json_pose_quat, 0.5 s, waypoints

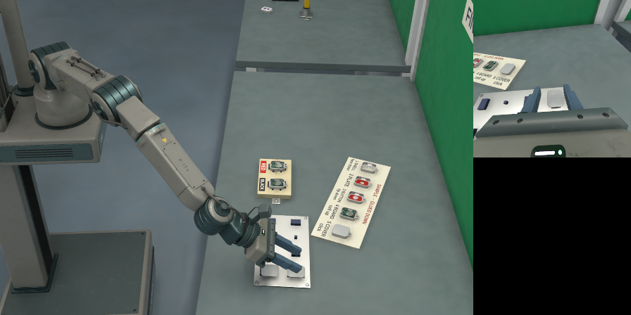R 675 -555 51, 83 -10 -55, -12 -99 0, 45. Camera 493 -1566 1101, 4 80 -60, 100 -5 0
{"arm": {"position": [0.675, -0.555, 0.051], "rotation": [0.027, 0.878, -0.053, 0.475], "gripper": 0.045}}

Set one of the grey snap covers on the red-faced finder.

{"arm": {"position": [0.676, -0.561, 0.038], "rotation": [0.029, 0.877, -0.055, 0.476]}}
